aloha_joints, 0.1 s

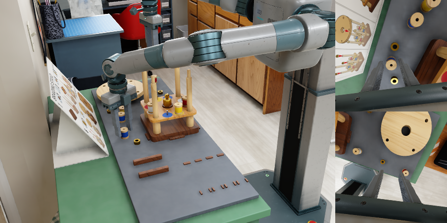R joints 105 58 -96 119 -80 93 48, 517 -313 213, 0 0 -100, 21 -98 0, 45. L joints 93 7 -113 58 -74 73 -13, 745 42 48, -1 0 -100, -87 -49 1, 45. Torso joints 735. Base. Camera 917 1204 749, -25 -84 -48, -95 31 -5
[1.629, 0.121, -1.979, 1.005, -1.294, 1.267, -0.234, 0.35, 1.837, 1.017, -1.669, 2.071, -1.395, 1.615, 0.836, 0.35, 0.735, 0.000, 0.000, 0.000]

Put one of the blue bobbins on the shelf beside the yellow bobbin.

[1.629, 0.121, -1.980, 1.002, -1.294, 1.267, -0.235, 0.35, 1.837, 1.017, -1.669, 2.071, -1.395, 1.615, 0.836, 0.35, 0.735, 0.000, 0.000, 0.000]
